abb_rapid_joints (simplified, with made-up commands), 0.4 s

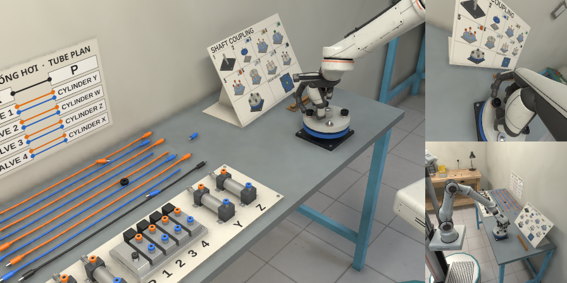R joints -21 12 122 -65 36 82, 596 125 76, 0 0 -100, 92 -40 0, 6, tips 9 47 155, 41 83 155, 9 64 98, -14 59 88, -31 58 79. Torso joints 516. Base. Camera -411 1036 880, 73 -39 -56, -50 -87 -4
MoveAbsJ [-21.3,12.0,121.8,-65.4,35.6,81.6], v10, fine, tool0;
g_MoveTo 5.6;
Set_thumb [9.1,46.5,154.5];
Set_index [40.6,83.3,155.4];
Set_middle [8.8,63.6,98.4];
Set_ring [-14.0,58.9,88.4];
Set_little [-31.1,58.0,79.1];
Set_torso [515.5];
Set_base [0.0,0.0,0.0];

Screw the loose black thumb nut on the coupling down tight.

g_MoveTo 0.0;
Set_thumb [17.4,53.8,153.5];
Set_index [35.4,75.2,152.9];
Set_middle [8.8,63.6,98.5];
Set_ring [-14.0,58.9,88.6];
Set_little [-30.3,58.1,78.3];
Set_base [0.1,0.1,0.0];
